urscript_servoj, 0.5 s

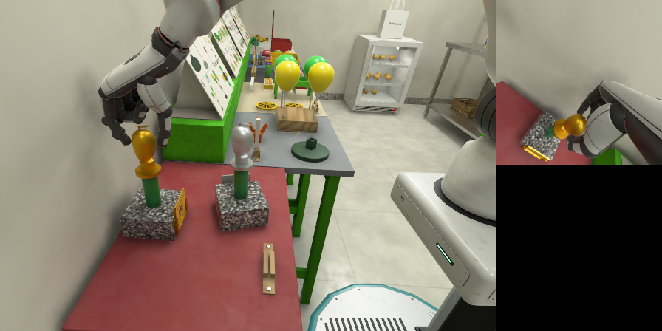R joints 7 25 92 -19 30 -5, 759 -94 237, -1 -15 -99, 100 -6 0, 34, tips 21 27 177, 22 105 178, 9 62 105, -14 58 90, -31 56 84. Torso joints 536. Base. Camera 553 452 506, -3 -85 -52, -100 1 4
servoj([0.1188, 0.4391, 1.6016, -0.3347, 0.5231, -0.0891])
rq_move(190)
set_thumb([0.021, 0.027, 0.177])
set_index([0.022, 0.105, 0.178])
set_middle([0.009, 0.062, 0.105])
set_ring([-0.014, 0.058, 0.090])
set_little([-0.031, 0.056, 0.084])
set_torso([0.536])
set_base([0.000, 0.000, 0.0000])

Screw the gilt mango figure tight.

servoj([0.2125, 0.4596, 1.5711, 0.2834, 0.5986, -1.0634])
rq_move(191)
set_ring([-0.014, 0.057, 0.093])
set_little([-0.030, 0.055, 0.085])
set_base([0.000, 0.000, -0.0004])
